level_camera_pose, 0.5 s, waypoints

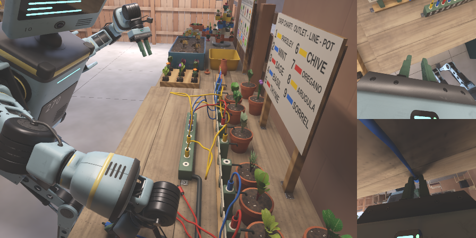R -164 550 385, -66 71 25, -36 0 -93, 14. L -154 305 1174, 35 89 -29, -64 1 -77, 27. Base. Camera 1370, 1 50 86, 100 -2 0
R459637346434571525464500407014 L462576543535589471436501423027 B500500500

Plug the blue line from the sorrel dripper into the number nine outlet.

R465622356463591520469508405000
